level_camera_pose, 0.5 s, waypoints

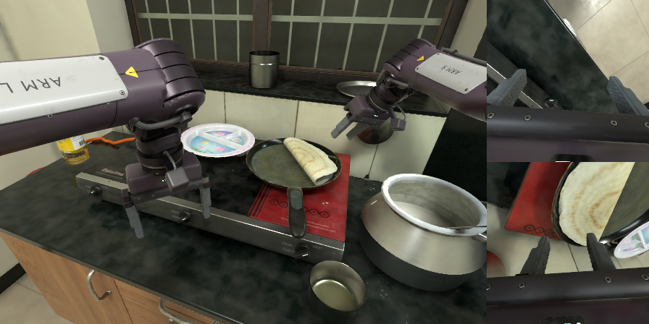R 286 328 675, -38 85 36, -90 -26 -34, 49. L -128 342 348, 0 100 0, -91 0 -41, 110. Camera 553, 0 53 85, 100 0 0
R571582419462585536410474466049 L468586337500600500409500459110

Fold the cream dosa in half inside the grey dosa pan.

R565573400489589543403499477110
